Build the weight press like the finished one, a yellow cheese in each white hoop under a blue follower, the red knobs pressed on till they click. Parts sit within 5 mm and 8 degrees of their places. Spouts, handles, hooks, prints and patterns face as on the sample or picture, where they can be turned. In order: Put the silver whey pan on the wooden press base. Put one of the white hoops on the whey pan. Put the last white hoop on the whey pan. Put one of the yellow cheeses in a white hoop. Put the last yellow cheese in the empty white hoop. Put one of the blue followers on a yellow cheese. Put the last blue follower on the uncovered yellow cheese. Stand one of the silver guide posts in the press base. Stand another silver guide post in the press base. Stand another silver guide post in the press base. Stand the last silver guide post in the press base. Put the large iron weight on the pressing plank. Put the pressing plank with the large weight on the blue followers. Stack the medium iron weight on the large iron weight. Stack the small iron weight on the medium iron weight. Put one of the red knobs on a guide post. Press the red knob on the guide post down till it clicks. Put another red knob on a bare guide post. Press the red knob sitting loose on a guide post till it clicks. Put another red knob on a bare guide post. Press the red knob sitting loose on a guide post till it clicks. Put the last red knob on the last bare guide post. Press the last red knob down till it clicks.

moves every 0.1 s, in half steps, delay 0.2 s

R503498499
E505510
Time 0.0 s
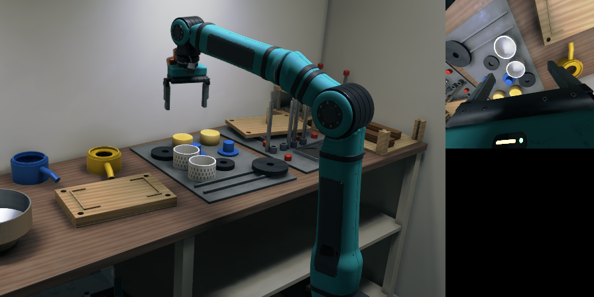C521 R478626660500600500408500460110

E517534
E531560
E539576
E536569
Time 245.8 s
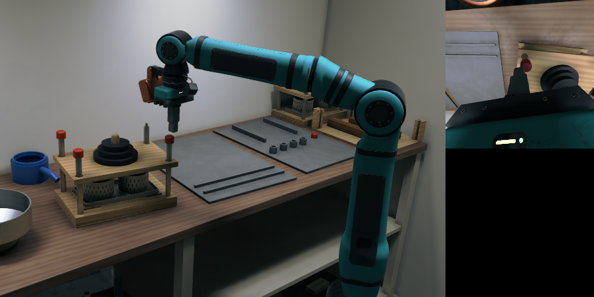C521 R474628620500600500436500423000

R600510614500500500507
R600514614
R600518614502500499500
R600520614
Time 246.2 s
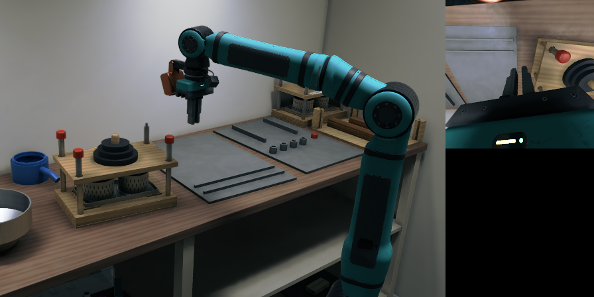C521 R489629637499600499436499423010

R602520616502500499506
R602522616502500499512
R602524616
R599524615502500499504
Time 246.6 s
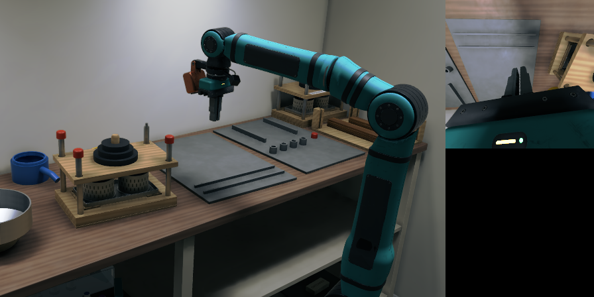C521 R505632655499600499436499423016

R599524615
R599526615502500499504
R599528615
R601530614502500499504
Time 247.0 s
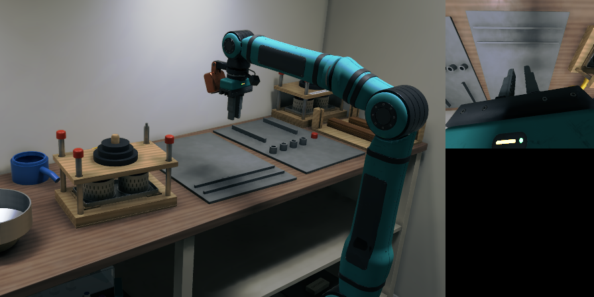C521 R520636674499600499436499423024

R601530614
R599530615502500499504
R599532615
R598532614502500499505
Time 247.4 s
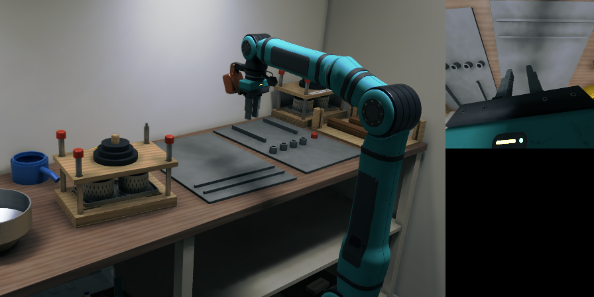C521 R535641692499600499436499423032

R598534614
R598534614502500499504
R598534614
R598536614502500499503
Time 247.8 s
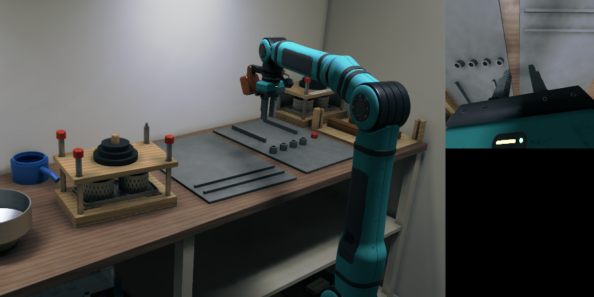C521 R550646710499600500436499423041

R596536615
R596538615
R597540612
R597540612
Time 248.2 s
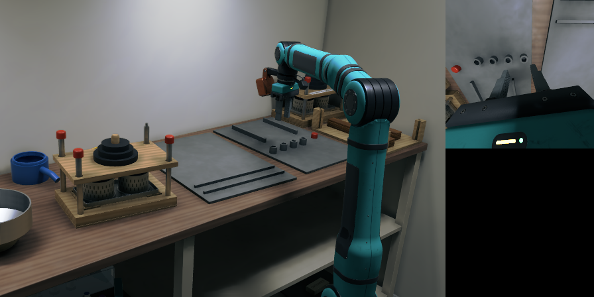C521 R566651728499600500436499423044

R595542611
R595542611
R594544609
R593546607
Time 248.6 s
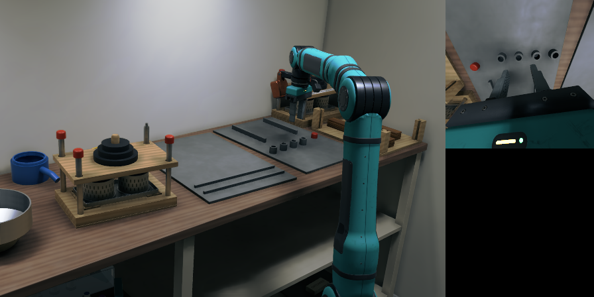C521 R581658746499600500436499423044

R587550604
R580552595
R562548574
R544542549
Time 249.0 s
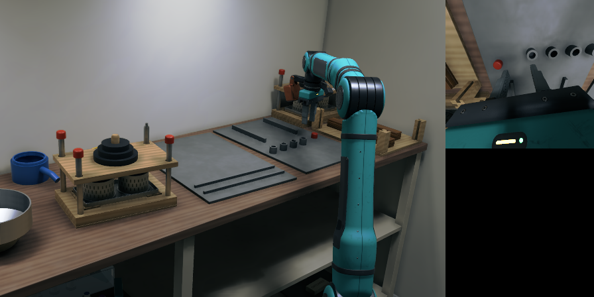C521 R595666763499600500436499423044

R525532526
R512524511
hold
hold
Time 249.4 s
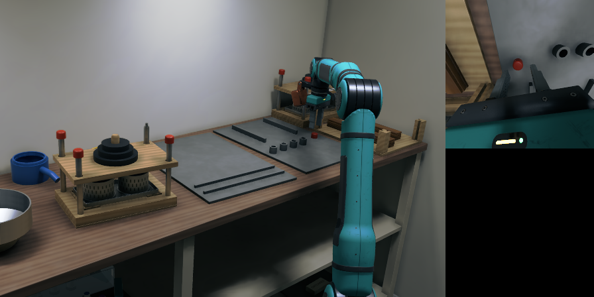C521 R602673771500600500436500423044

R499500498
hold
hold
hold
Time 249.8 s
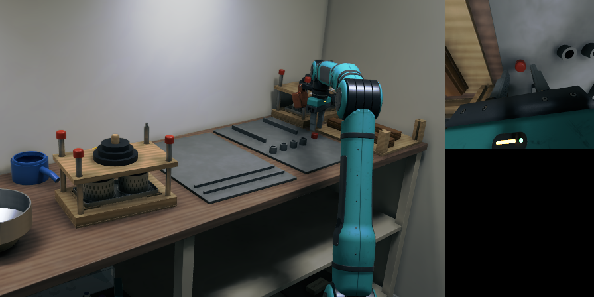C521 R603674772500600500436500423044

hold
hold
R497496497
R496496495
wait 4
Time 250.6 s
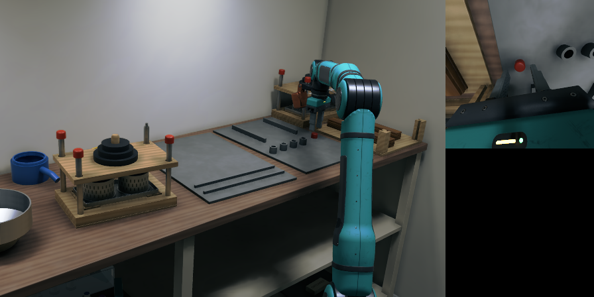C521 R602674772500600500436500423044

R499520498
R499540498
R499550498
R499544498
R497528497
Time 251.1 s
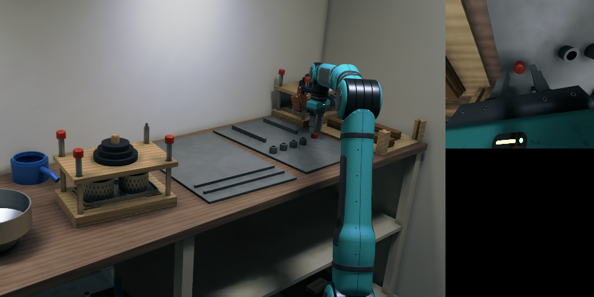C521 R602679772500600500436500423044

hold
hold
R500498497500500500460
R500498497500500500460
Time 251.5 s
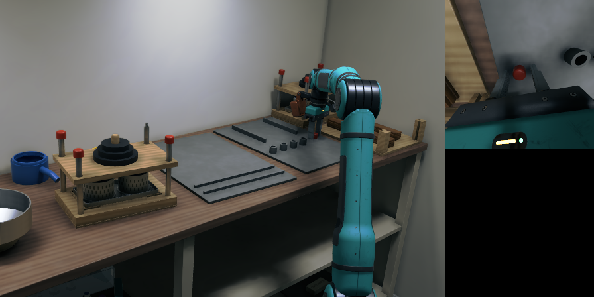C521 R602683772500600500436500423044

R500498497500500500462
hold
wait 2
R489470491
R478446480
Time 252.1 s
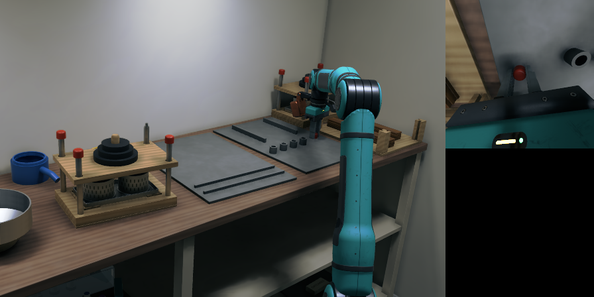C521 R602683772500600500436500423024

R451426457
R427424438
R408430421
R397436414
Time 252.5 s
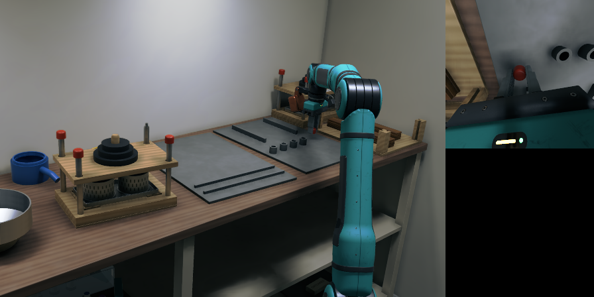C521 R596674767500600500436500423024

R393440410
R392444408
R392448408
R392450408
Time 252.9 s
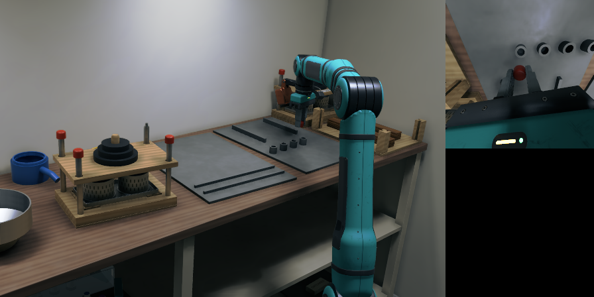C521 R580665753500600500436500423024

R390452407
R390452407
R390452407
R390454407
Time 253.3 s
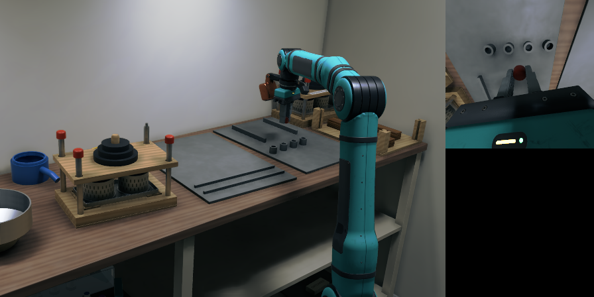C521 R563658739500600500436500423024

R390456407
R390456407
R390456407
R390458407
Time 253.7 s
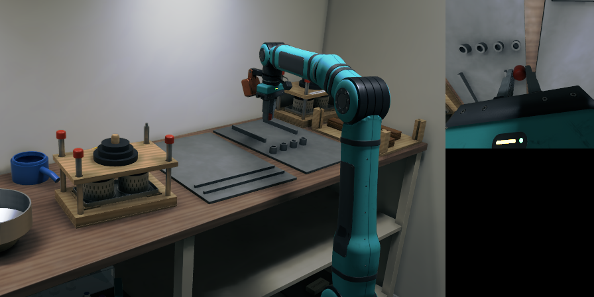C521 R545651725500600500436500423024

R389458405
R389460405
R389462405
R390462406
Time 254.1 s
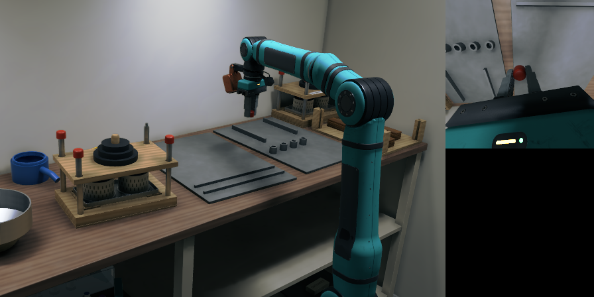C521 R527645710500600500436500423024

R390462407
R390462407
R389464405
R389466405
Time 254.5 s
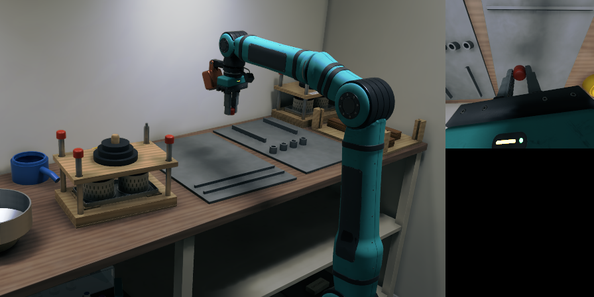C521 R510639696500600500436501423024

R389466405
R389468405
R389468405
R389470405
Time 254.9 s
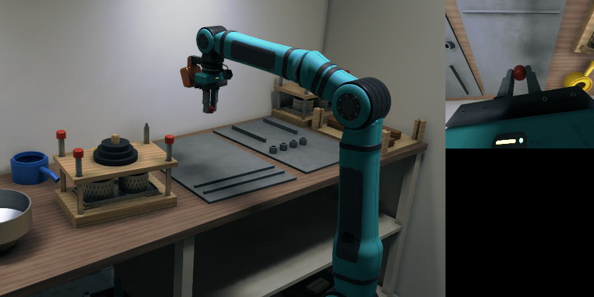C521 R492634681500600500436501423024

R389472405
R389474405
R389476405
R390478406
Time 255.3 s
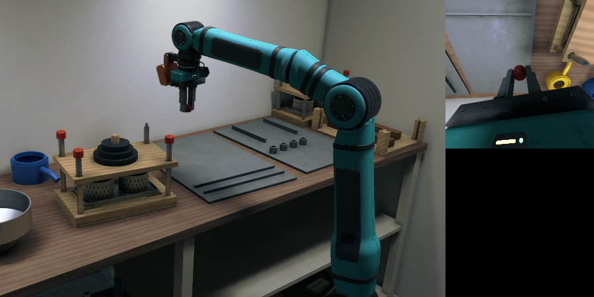C521 R474630666500600500436501423024

R393484410
R401490416
R422502432
R446510451
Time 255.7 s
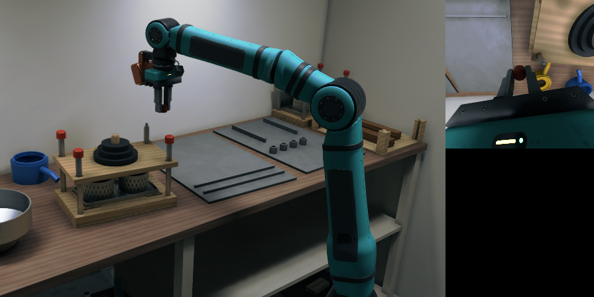C521 R457627652500600500436501423024

R471514472
R488516486
hold
hold
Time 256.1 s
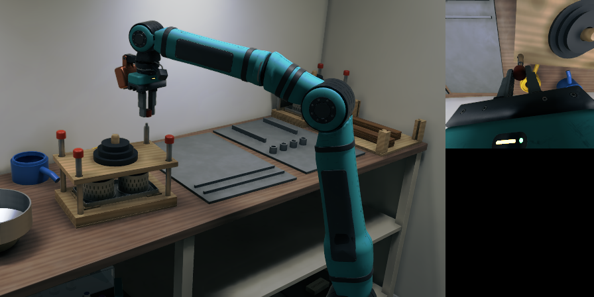C521 R449629646500600500436500423024

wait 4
R504498499
R506498500
hold
hold
